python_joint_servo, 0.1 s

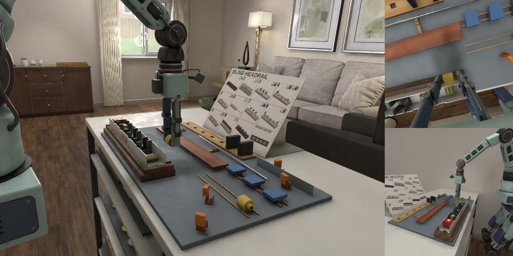R joints -50 36 -41 107 31 48 4, 481 149 112, 1 -1 -100, -17 -98 0, 43. Torso joints 394. Base. Camera 41 -501 371, 60 75 -28, 79 -62 2
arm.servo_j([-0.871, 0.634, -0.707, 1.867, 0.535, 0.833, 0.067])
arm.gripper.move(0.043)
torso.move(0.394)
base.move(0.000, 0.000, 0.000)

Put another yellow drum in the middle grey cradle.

arm.servo_j([-0.962, 0.649, -0.695, 1.807, 0.527, 0.870, 0.196])
arm.gripper.move(0.034)
